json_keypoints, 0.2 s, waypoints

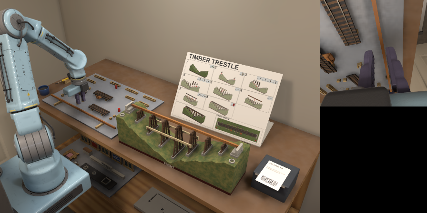R 408 180 83, 1 0 -100, -100 0 -1, 18. Base. Camera -320 -878 851, 64 53 -55, 63 -78 -2
{"arm": {"points": [406.9, 180.2, 202.6, 426.7, 180.0, 82.8, 388.7, 180.0, 82.5]}, "base": [0.0, 0.0, 0.000]}

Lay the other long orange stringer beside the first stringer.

{"arm": {"points": [404.2, 207.8, 184.6, 424.1, 208.1, 64.8, 386.1, 208.1, 64.5]}, "base": [0.0, 0.1, 0.000]}
